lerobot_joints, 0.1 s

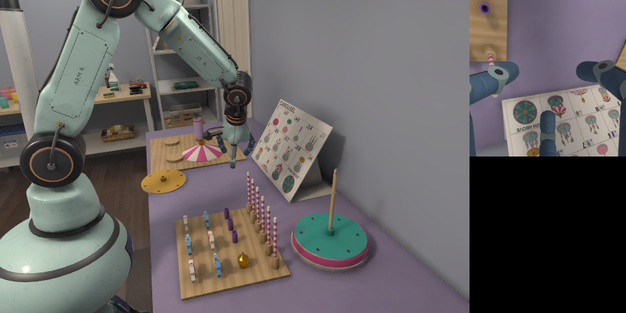R joints 6 20 113 34 44 -87, 457 47 210, 9 37 -92, 55 76 36, 65, tips 0 -40 146, 35 20 147, -35 20 147. Torso joints 304. Base. Camera 73 -746 616, 40 82 -42, 89 -46 -5
{"j1.pos": 6.1, "j2.pos": 19.5, "j3.pos": 113.2, "j4.pos": 34.3, "j5.pos": 43.7, "j6.pos": -87.2, "grip.pos": 45, "thumb_x.pos": 0.0, "thumb_y.pos": -40.1, "thumb_z.pos": 146.4, "index_x.pos": 34.7, "index_y.pos": 20.0, "index_z.pos": 146.7, "middle_x.pos": -35.1, "middle_y.pos": 20.4, "middle_z.pos": 146.5, "t1.pos": 304.4, "forward.pos": 0.0, "left.pos": 0.0, "turn_left.pos": 0.0}

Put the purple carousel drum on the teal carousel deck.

{"j1.pos": -3.9, "j2.pos": 21.3, "j3.pos": 110.1, "j4.pos": 28.3, "j5.pos": 40.7, "j6.pos": -79.4, "grip.pos": 45, "thumb_x.pos": 0.0, "thumb_y.pos": -39.9, "thumb_z.pos": 146.4, "index_x.pos": 34.4, "index_y.pos": 19.6, "index_z.pos": 146.6, "middle_x.pos": -34.9, "middle_y.pos": 20.4, "middle_z.pos": 146.5, "t1.pos": 304.4, "forward.pos": -0.1, "left.pos": 0.2, "turn_left.pos": 0.0}
